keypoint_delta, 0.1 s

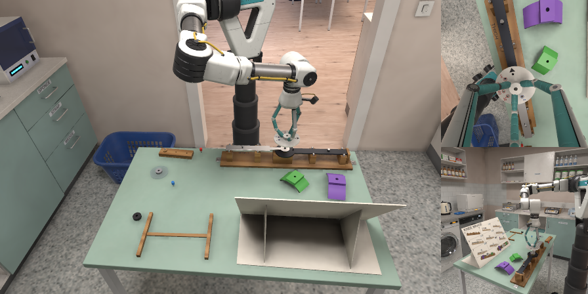R 212 741 936, 0 100 1, -75 0 -66, 23, tips 0 -15 199, 17 11 199, -16 9 199. Base. Camera 877, -4 64 77, 100 7 0

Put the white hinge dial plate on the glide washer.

R500500500488500491510500510t500519493i473485488m526484488 B500500500
